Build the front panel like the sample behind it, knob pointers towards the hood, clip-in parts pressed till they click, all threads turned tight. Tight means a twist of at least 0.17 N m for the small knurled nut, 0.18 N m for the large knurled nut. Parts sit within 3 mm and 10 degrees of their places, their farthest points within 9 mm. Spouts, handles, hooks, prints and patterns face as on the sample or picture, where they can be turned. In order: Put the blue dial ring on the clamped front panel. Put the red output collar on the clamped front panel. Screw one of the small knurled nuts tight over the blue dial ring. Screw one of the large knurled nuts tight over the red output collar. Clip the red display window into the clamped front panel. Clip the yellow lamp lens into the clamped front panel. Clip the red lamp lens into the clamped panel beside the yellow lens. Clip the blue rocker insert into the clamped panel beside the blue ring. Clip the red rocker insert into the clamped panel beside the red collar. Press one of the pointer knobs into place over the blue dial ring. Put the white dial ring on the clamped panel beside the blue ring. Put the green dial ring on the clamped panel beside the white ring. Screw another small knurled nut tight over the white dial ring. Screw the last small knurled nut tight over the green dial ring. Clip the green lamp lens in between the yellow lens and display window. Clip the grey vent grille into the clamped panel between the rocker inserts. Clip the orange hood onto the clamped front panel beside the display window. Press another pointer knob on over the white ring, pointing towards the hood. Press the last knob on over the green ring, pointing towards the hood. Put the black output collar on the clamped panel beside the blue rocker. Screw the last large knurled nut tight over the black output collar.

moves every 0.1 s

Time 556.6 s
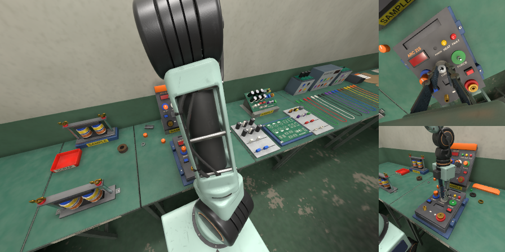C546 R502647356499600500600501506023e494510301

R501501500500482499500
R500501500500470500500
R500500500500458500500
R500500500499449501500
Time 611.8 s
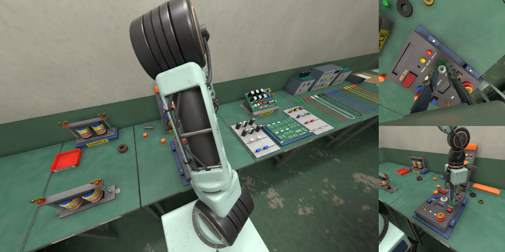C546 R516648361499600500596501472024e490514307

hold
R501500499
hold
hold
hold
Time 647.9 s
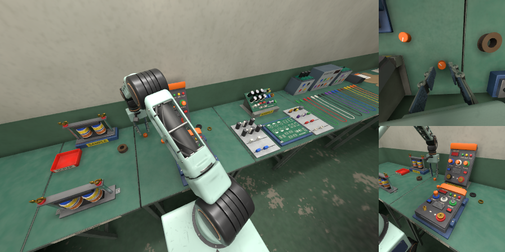C546 R420655392500600500416500446041e468546330

R500513500
R500515500
R500512500
hold
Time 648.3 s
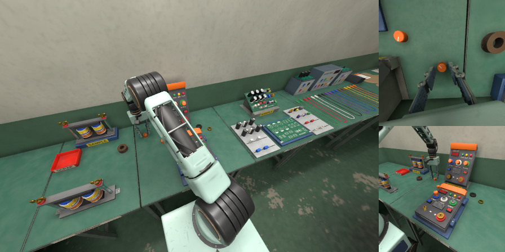C546 R420661392500600500416500446041e467549332

R500502500
hold
hold
R500500500500500500471
hold
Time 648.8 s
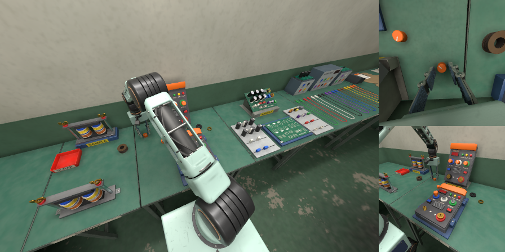C546 R420661392500600500416500446040e467549332

hold
hold
hold
hold
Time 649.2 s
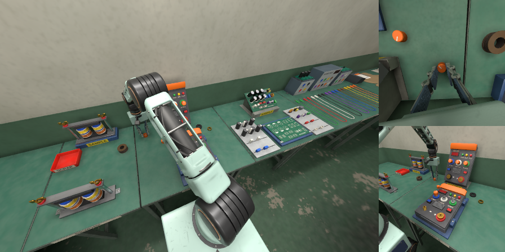C546 R420661392500600500416500446025e467549332

R500499500
R501492500500499500500
R503484499500497500500
R511476495500492500500
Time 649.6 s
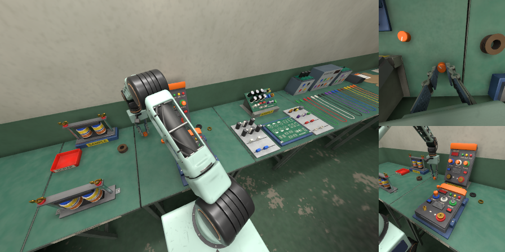C546 R421656391500600500418500443025e468547331

R520472491500486500500
R529472488500483500500
R534477485499483500500
R537481484499482500500
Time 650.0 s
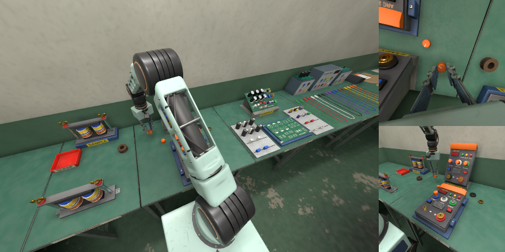C546 R435645386499600500435500424025e478532326

R538483484499482499500
R538485483499482499500
R539487483500482500500
R538488483500483500500
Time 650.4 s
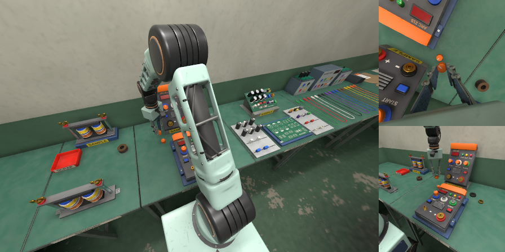C546 R452639378499600501458500409025e491521319

R539489483499483499500
R538491484499483499500
R540491483499482500500
R539492483499483500500
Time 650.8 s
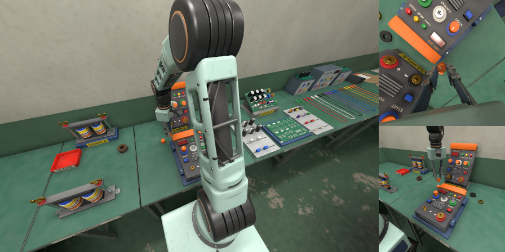C546 R467635372500600500480500402025e502513311

R540493482499483500500
R540494482500482499500
R540495483500482499500
R540497483499482500500
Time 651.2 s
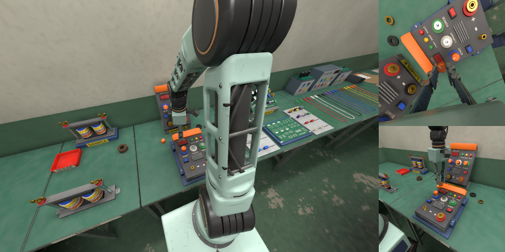C546 R487633363500600500511500401025e511507301

R539500483499483500500
R535504485500484500500
R530508487500486499500
R519510491500491499500
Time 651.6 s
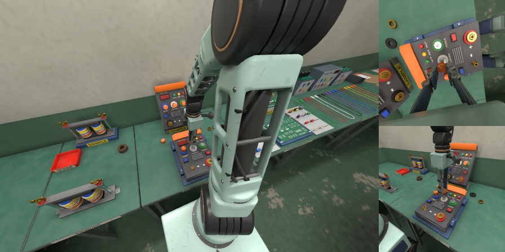C546 R501635356500600500532500405025e515505295

R508509496500493499500
R502506500500481500500
R500502500499466500500
R500500500500455500500
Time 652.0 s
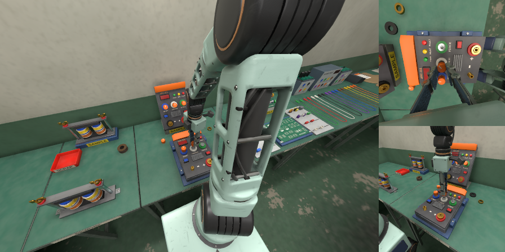C546 R502637356500600500565500424025e517505296

R500500500500450501500
R500500500500452501500
R499500500500460501500
R499500500500476500500
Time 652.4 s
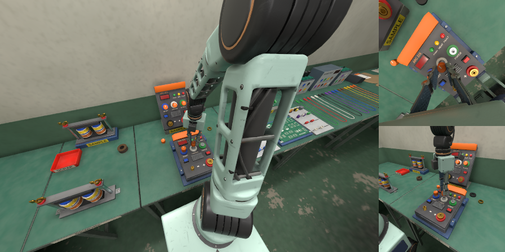C546 R502637356500600500598500479025e519505297

R500500500500492500500
hold
hold
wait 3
R500502500500499500500
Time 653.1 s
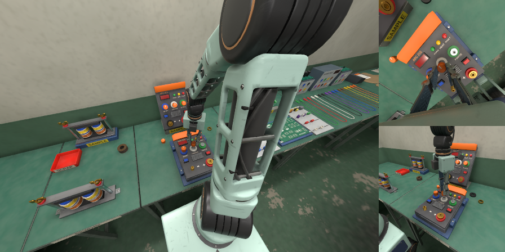C546 R502637356500600500598500481025e519505297

R501504500
R500507500
R500508500
R500510500
